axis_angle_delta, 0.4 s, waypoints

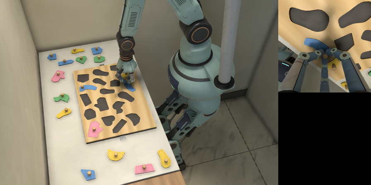R 289 -8 29, -1 0 -100, 35 -94 0, 8, tips 0 -10 146, 11 6 146, -12 7 146. Base. Camera 516 1021 1103, -18 -65 -74, -96 27 0

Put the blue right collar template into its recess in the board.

position: 0.0 0.0 0.4; gripper: 2.0; thumb: 0.0 -0.9 0.0; index: 0.7 0.4 0.0; middle: -0.6 0.4 0.1
